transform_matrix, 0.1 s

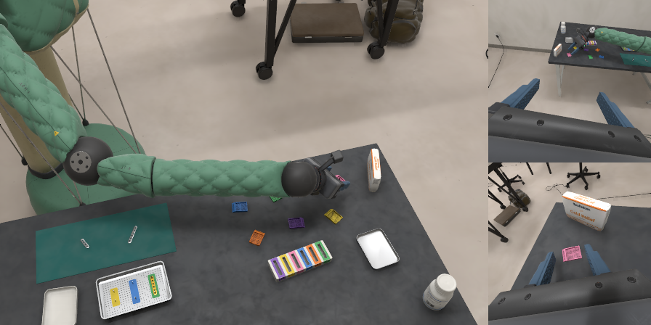R 1068 -94 36, 33 69 -65, 91 -42 0, 56. L 734 315 323, 54 -64 -54, -81 -58 -13, 110. Camera 1169 -923 1135, -25 56 -79, 91 41 0
right matrix: 0.273 0.906 0.325 1.068 0.585 -0.424 0.691 -0.094 0.764 0.002 -0.646 0.036; gripper: 0.056
left matrix: 0.230 -0.808 0.543 0.734 -0.504 -0.576 -0.644 0.315 0.833 -0.126 -0.539 0.323; gripper: 0.110

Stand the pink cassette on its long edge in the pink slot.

right matrix: 0.278 0.902 0.330 1.068 0.584 -0.432 0.688 -0.093 0.763 0.001 -0.647 0.030
left matrix: 0.230 -0.808 0.542 0.734 -0.504 -0.576 -0.644 0.315 0.833 -0.125 -0.539 0.323
